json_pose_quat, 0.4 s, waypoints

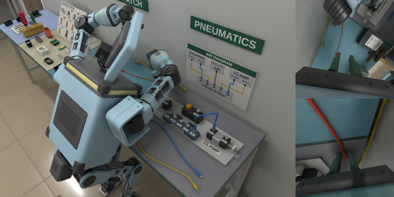R 552 -3 15, 6 -44 -90, 99 13 0, 23. L 453 196 280, 0 1 -100, -96 -29 0, 27. Base. Camera -315 -850 1035, 46 56 -69, 73 -68 -7
{"right": {"position": [0.552, -0.003, 0.015], "rotation": [0.170, 0.643, 0.732, -0.149], "gripper": 0.023}, "left": {"position": [0.453, 0.196, 0.280], "rotation": [0.002, -0.804, 0.595, 0.003], "gripper": 0.027}, "base": [0.000, 0.000, 0.000]}

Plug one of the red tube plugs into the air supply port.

{"right": {"position": [0.546, -0.039, 0.025], "rotation": [0.169, 0.642, 0.733, -0.149], "gripper": 0.000}, "left": {"position": [0.411, 0.152, 0.240], "rotation": [0.049, -0.801, 0.593, 0.070]}, "base": [0.000, 0.000, -0.001]}
